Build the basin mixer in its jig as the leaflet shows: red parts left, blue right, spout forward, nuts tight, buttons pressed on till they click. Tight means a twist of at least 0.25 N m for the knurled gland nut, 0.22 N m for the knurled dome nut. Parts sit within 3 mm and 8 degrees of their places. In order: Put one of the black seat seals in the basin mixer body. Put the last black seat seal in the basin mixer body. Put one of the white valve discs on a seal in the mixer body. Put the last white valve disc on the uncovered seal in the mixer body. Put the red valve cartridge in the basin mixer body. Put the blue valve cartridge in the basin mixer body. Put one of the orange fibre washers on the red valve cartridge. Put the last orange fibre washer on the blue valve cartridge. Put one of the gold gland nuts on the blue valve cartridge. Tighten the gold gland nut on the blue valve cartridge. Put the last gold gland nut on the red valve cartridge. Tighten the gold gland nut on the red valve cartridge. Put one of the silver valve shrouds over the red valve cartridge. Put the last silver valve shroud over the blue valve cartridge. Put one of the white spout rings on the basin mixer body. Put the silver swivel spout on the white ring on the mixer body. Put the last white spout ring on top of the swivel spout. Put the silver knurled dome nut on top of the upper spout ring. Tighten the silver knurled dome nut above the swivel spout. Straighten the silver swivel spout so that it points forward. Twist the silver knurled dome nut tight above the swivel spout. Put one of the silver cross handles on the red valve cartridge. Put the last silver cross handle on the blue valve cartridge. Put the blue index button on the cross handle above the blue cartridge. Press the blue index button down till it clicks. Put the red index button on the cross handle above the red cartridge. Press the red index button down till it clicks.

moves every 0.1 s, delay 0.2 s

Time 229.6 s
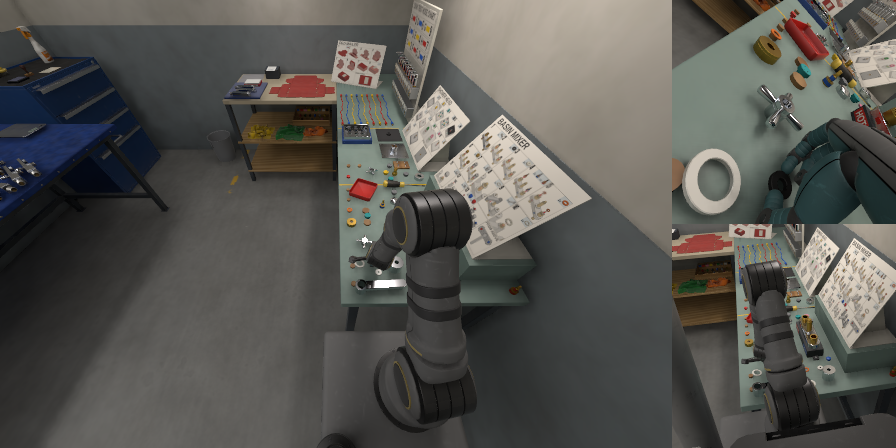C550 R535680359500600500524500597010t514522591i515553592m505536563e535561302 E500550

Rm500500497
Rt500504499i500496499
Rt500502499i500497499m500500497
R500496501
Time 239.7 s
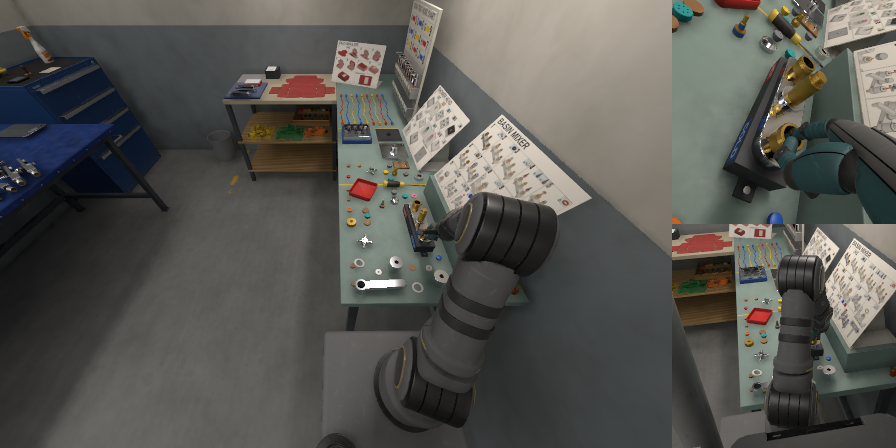C550 R583660362496599486529514595000t528565579i524592602m504534554e553555293 E500550

R500491501
R500481503
R501471508
R502467513
R503471520502500500500
R502478524503500499500
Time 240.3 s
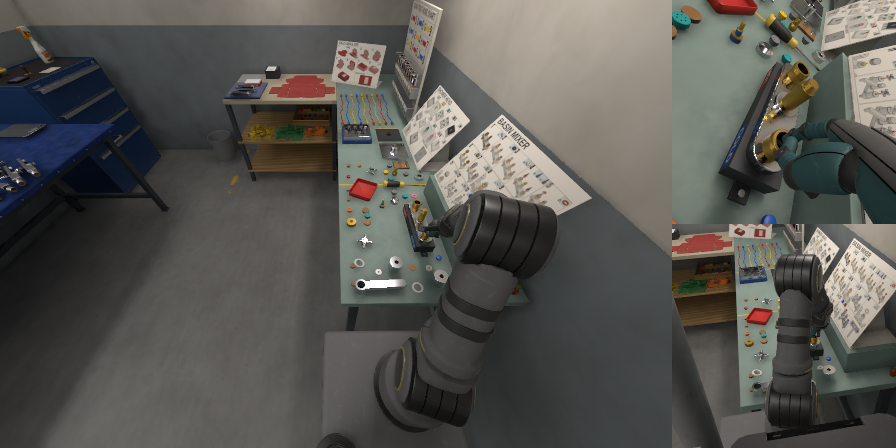C550 R583653363496599487529514595000t528565579i524592602m504534554e550554291 E500550

R502488524507500498500
R501496523509500496500
R501502517509500496500
R501505513508500497500
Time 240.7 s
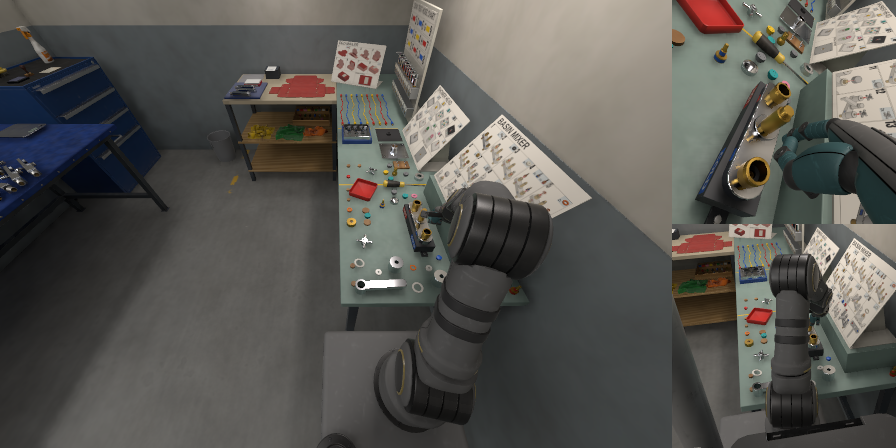C550 R583647372498600493529508595000t528565579i524592602m504534554e550554292 E500550

hold
hold
hold
hold
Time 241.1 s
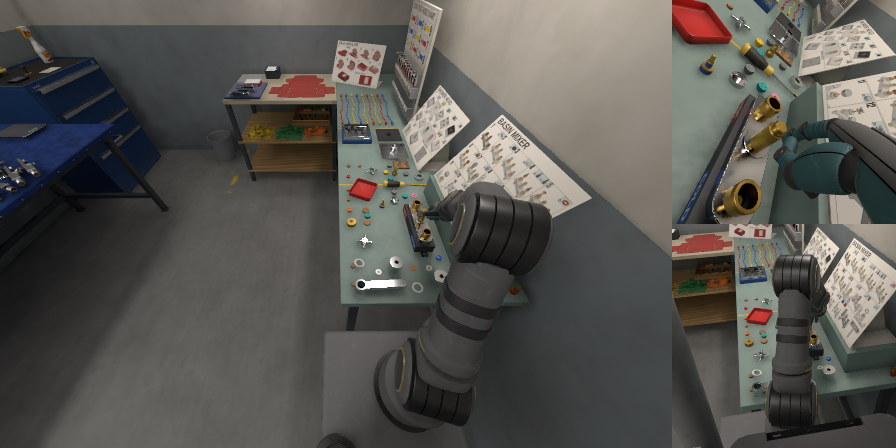C550 R584648375501600500530500596000t528565579i524592602m504534554e551555292 E500550

hold
Rt499495506i498500500
Rt497477520i494499501m501501502
Rt492452526i492497501m501502506
Rt489434518i493497502m501501506
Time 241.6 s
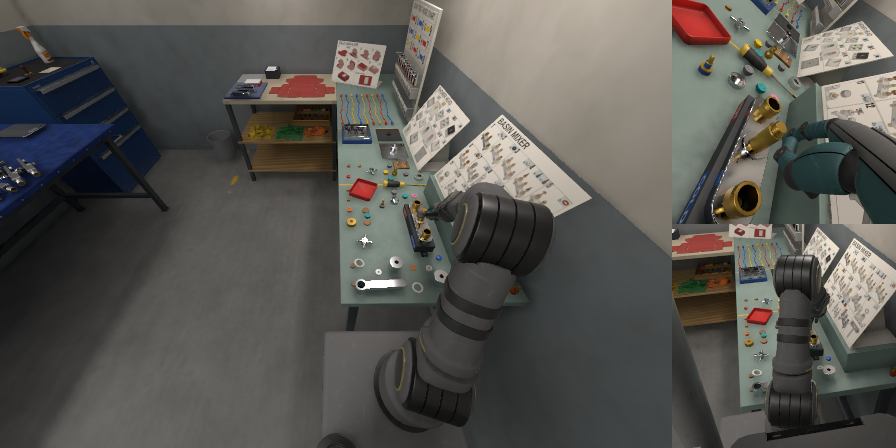C550 R584648375501600500530500596000t528563583i523593602m504534554e551555292 E500550

Rt488449507i494497501m500501505
Rt491467497m500502504
hold
Rm500501501
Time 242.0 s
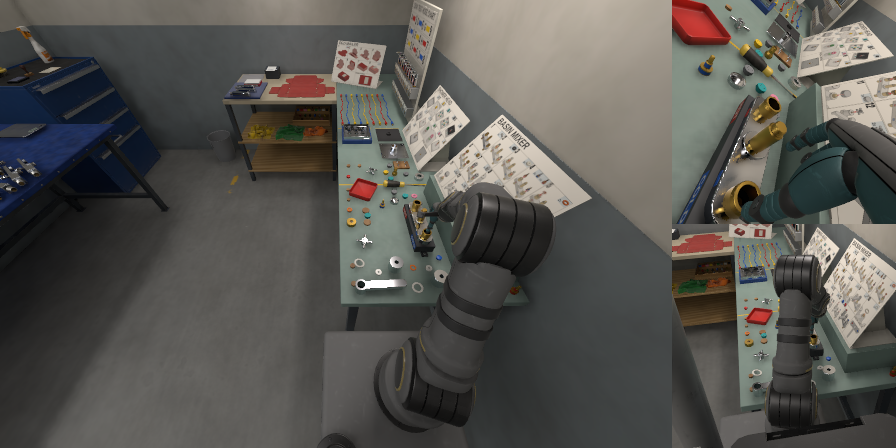C550 R584648375501600500530500596050t516500606i514590604m505535561e551555292 E500550

Rt500504500i500498501
R500498496500502500500t500509498i500492501
R500496491500505500500t500512494i500489496
R501500481500510500500t500512488i500489492
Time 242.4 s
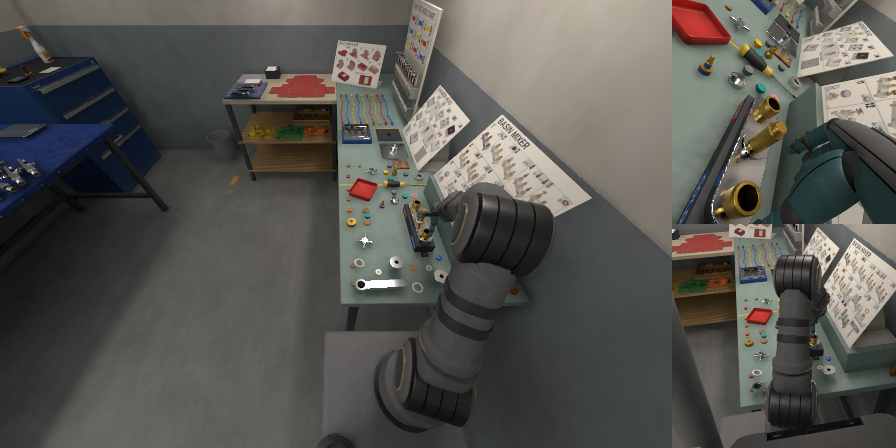C550 R584648375501600500530500595053t513496604i513585605m505537562e551555292 E500550

R501508471500514500500t500511488i500489487
R501520460500515501500t500511492i500490490
R501529453500513501500t500509496i500490494
R501536452t500504499i500496498
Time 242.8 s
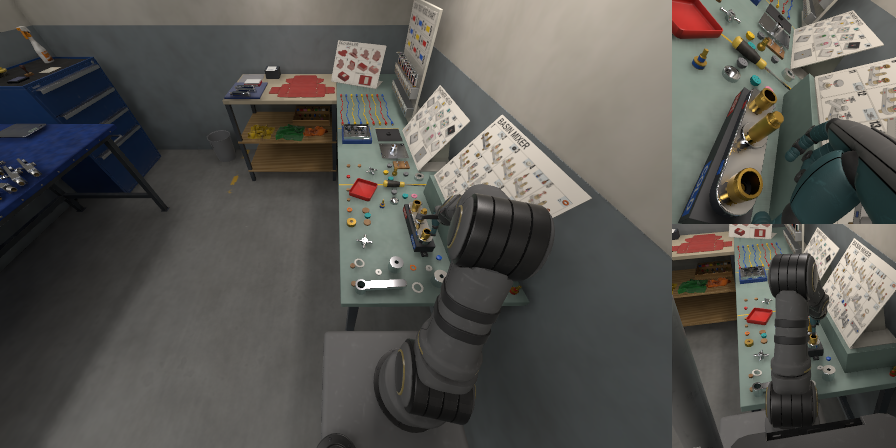C550 R584649368501600500540500592032t513509593i513570595m505537562e547552289 E500550

R501537457500504500500
R501532468t500501500i500497500
R500525480t501508498i502491498m500500498
R499516490t500501500i500498501m500499500
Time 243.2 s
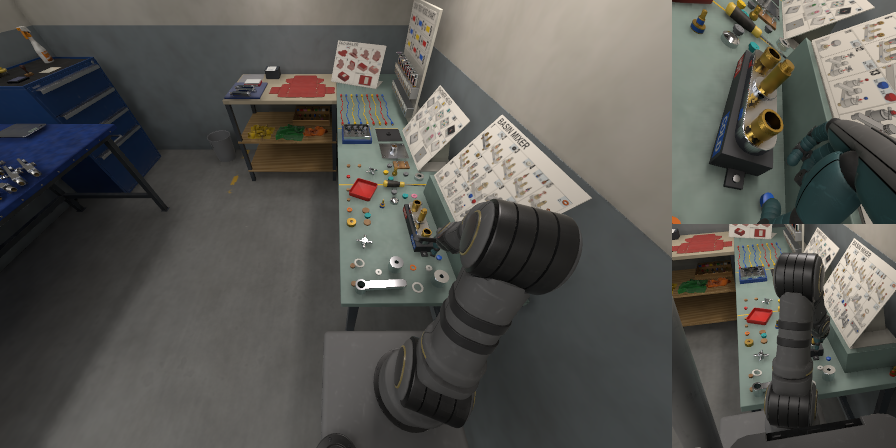C550 R584660353500600500549500587023t513515591i513564591m505537562e555552285 E500550

Rt500503499i500495499m500500499
Rt500497501i499503501m500500501
hold
hold
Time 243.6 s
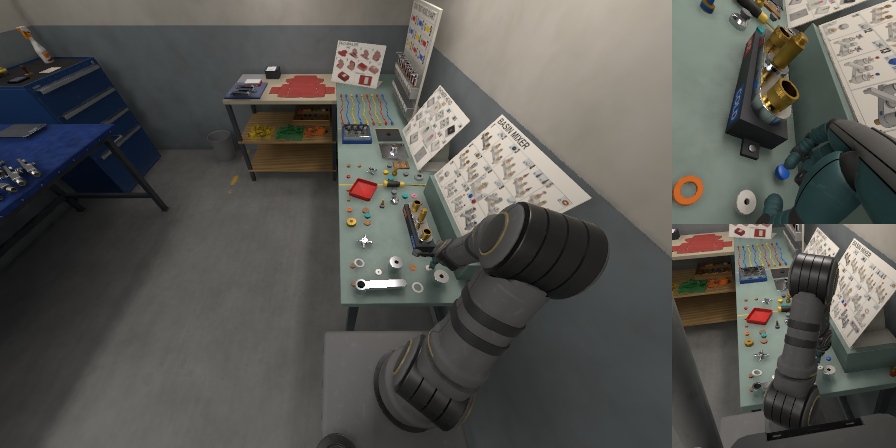C550 R584665349500600500549500587016t513519590i514558591m505536561e558553286 E500550

R501510500i500502500
R501521499
R502530499
R502533499
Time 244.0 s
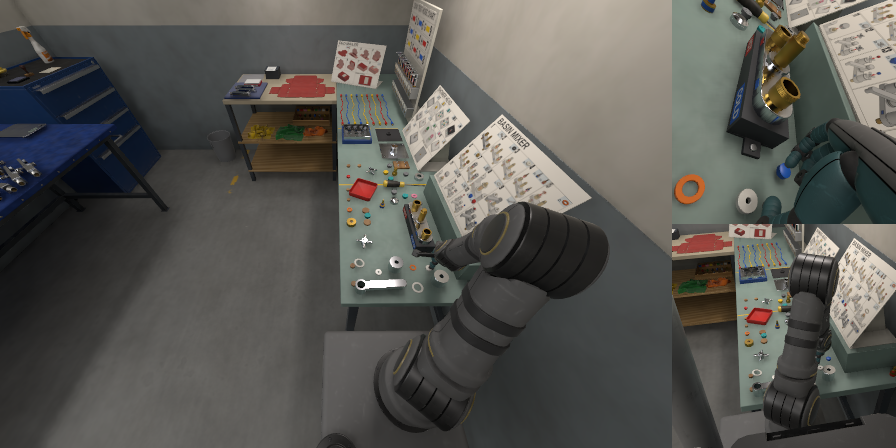C550 R584667349500600500549500587020t514517591i514562591m505537562e560554287 E500550

R501528499
R500522499
hold
R500506500
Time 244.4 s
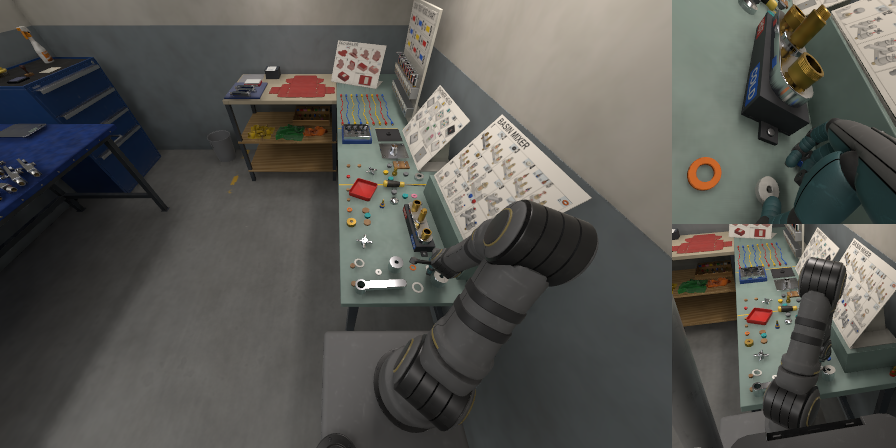C550 R584677349500600500549500587020t514517591i514562591m505537562e566560293 E500550

hold
hold
hold
Rt500503500i500497500
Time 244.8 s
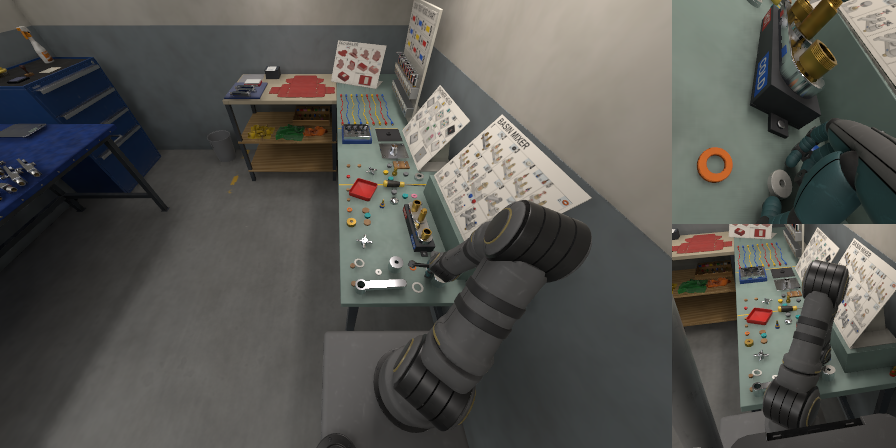C550 R584679349500600500549500587020t514517591i514562591m505537562e567561294 E500550

Rt501505500i501495500
hold
Ri500495501
Rt500502500i500495501
Ri500495500
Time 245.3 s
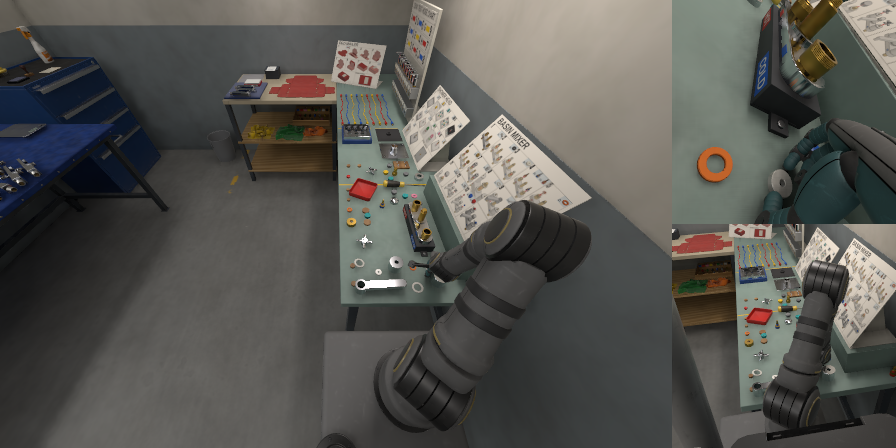C550 R584679349500600500549500587012t514522591i514556592m505537562e567561294 E500550

Rt500502500i501494500
Rt500499499i500498499
Rt500502498i500497498m500500498
R500501500t500503498m500500497
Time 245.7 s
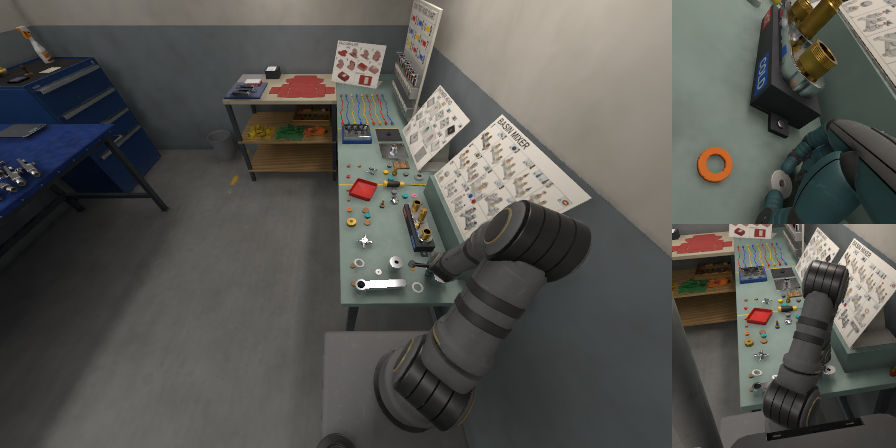C550 R584679349500600500549500587011t514522591i515553592m505537562e567561294 E500550

Rt501505499i501496499
R500500500i501495498m500500497
R500496501t500503499
R500493501m500500497
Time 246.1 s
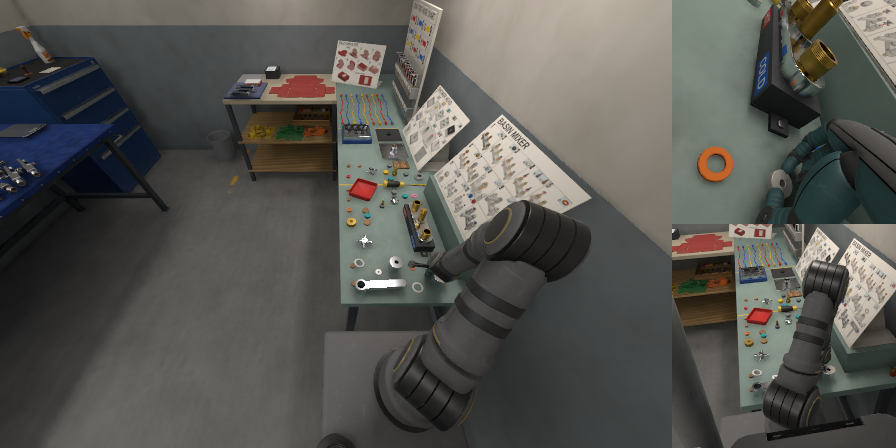C550 R584679349500600500549500587009t515523590i515553592m505537559e567561294 E500550

R500488501
R500486500
R500483500m500500498
R500482500
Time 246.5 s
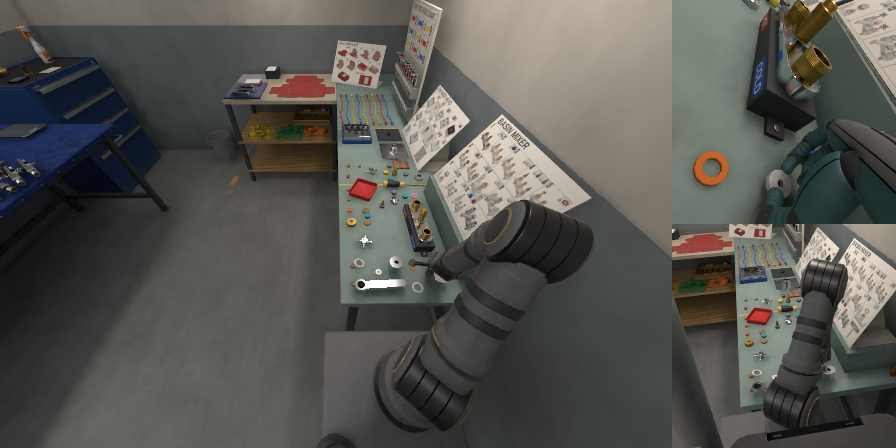C550 R584676349500600500549500587009t515523591i515553592m505537556e565559292 E500550

R500486500
hold
hold
hold
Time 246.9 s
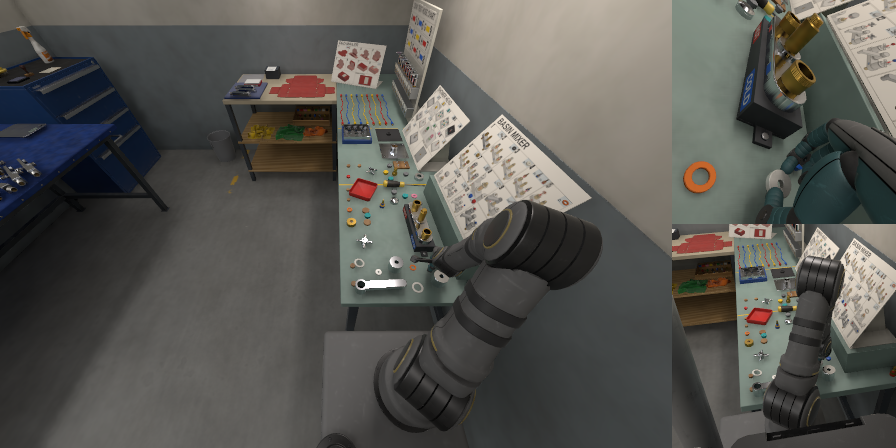C550 R584672349500600500549500587009t515523591i515553592m505537555e562556289 E500550

hold
R501488504
R501476509500499500500
R501462522499498501500
R500456535499497501500
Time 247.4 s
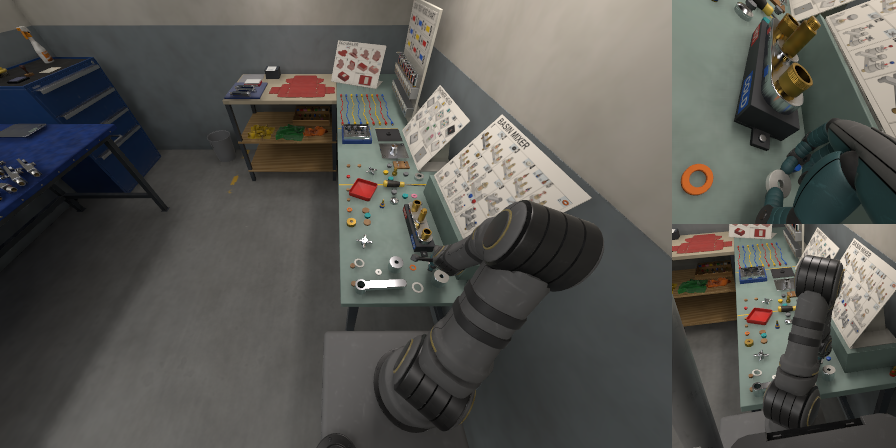C550 R584667350500600500548500587009t515523591i515553592m505537555e560555288 E500550

R499454550499495502500
R499457559499494502500
R499463564499494503500
R499469566499494502500
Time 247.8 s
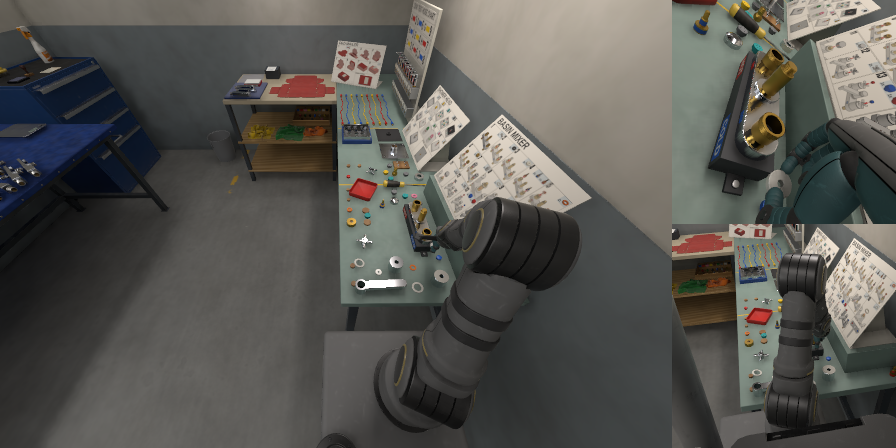C550 R584654364498600499544502590009t515523591i515553592m505537555e550553289 E500550

R499476569499494502500
R500481570499494502500
R501489572499493503500
R500496571499493503500
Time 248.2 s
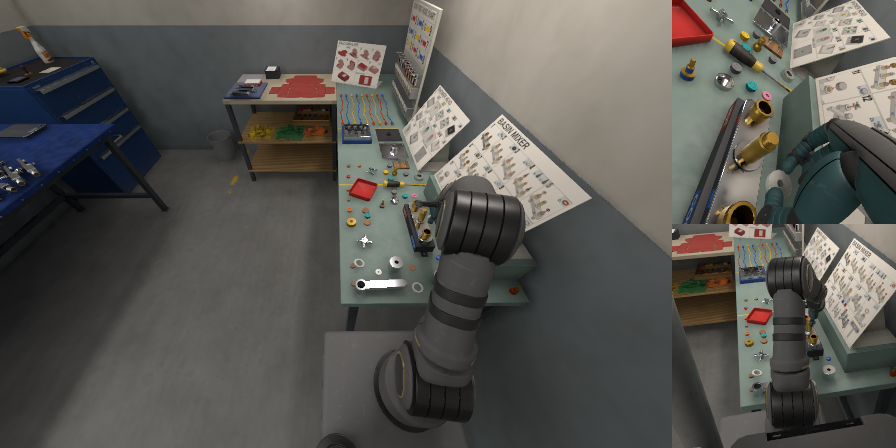C550 R584645386495600496538505592009t515523591i515553592m505537555e548560301 E500550

R500507564500494503500
R500517553500495502500
R500524536
R501525521
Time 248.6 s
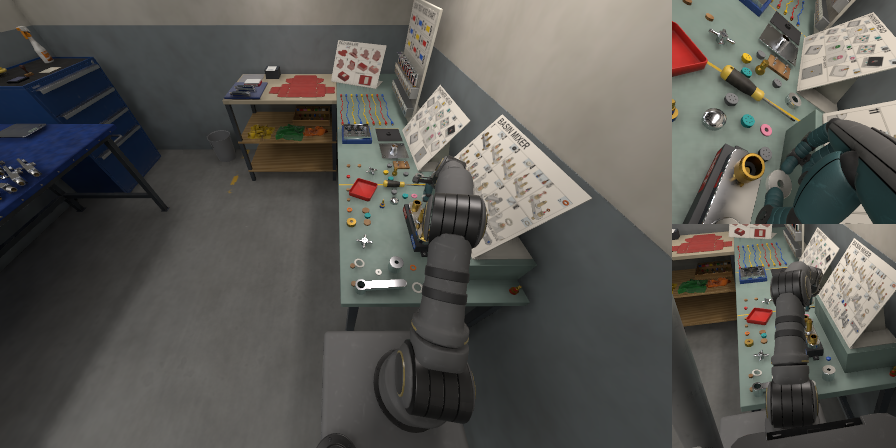C550 R583646407493600494531508595009t515523591i515553592m505537555e552576315 E500550

R501519509
hold
hold
hold
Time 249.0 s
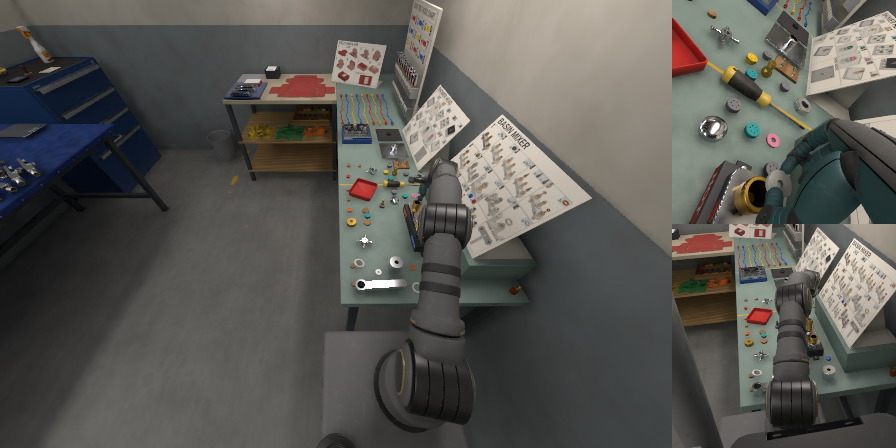C550 R583652413492600494530508595009t515523591i515553592m505537555e554584319 E500550

hold
hold
R501504500500500503500
R501509500500500505500
R501514499500500506500
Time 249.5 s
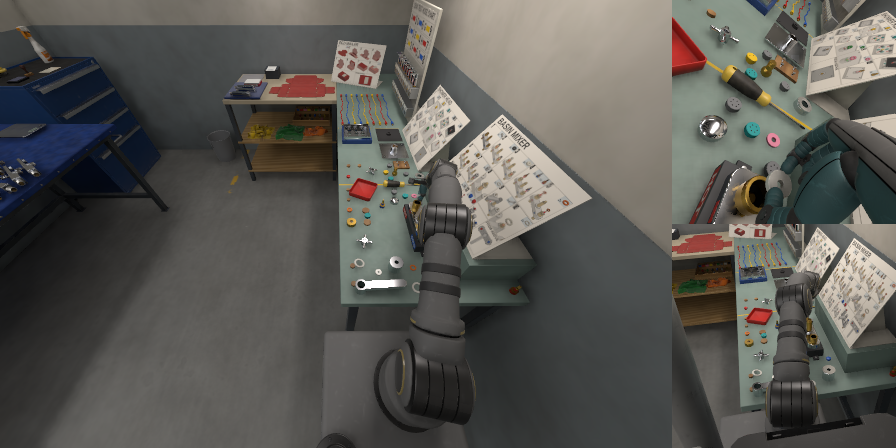C550 R583653413492600494530508595009t515523591i515553592m505537555e554584319 E500550

R500515499500500506500
R500513499
R500511500
R500507500
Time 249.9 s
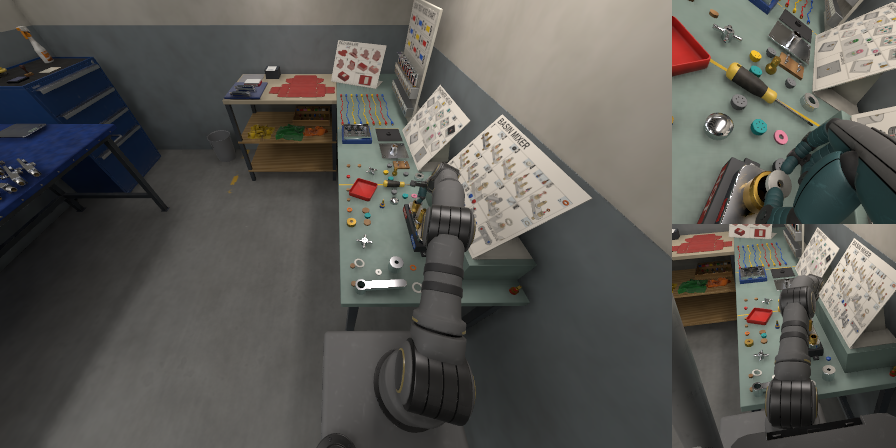C550 R583658413485599494529510595009t515523591i515553592m505537555e557587320 E500550

hold
hold
hold
hold
